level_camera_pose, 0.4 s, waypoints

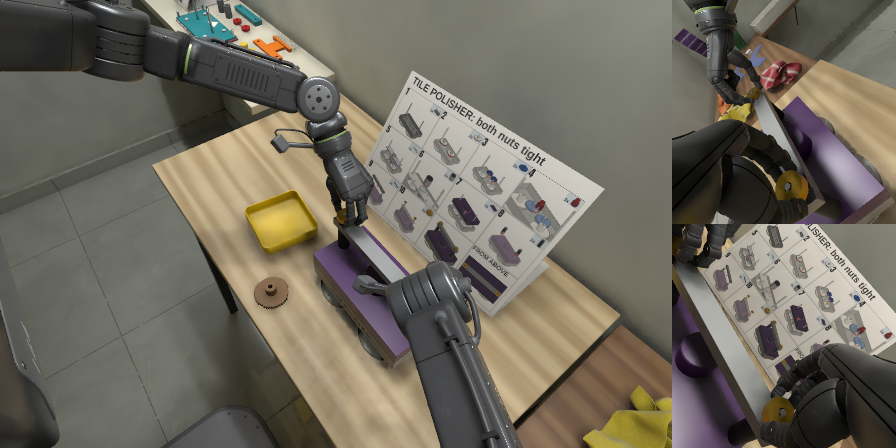R 138 555 287, 0 100 0, 52 -1 85, 20, tips 13 23 104, 20 55 105, 1 56 105, -8 34 51, -18 34 46. L 18 555 459, 0 100 0, -58 0 81, 22, tips 13 -22 104, 20 -57 105, 5 -57 105, -8 -34 50, -17 -33 46. Base. Camera 724, 0 79 62, 100 0 0
R534639322500600500552499585020t500500500i500500500m500500500r500500500l500500500 L504639365500600500442500581022t500500500i500500500m500500500r500500500l500500500 B500500500

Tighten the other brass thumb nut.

R535639321500600500554499584007t501517495i499492498m504491497r500501497l500501497 L504639365500600500442500581009t500495499i499503499m501503499r500499498l499499498
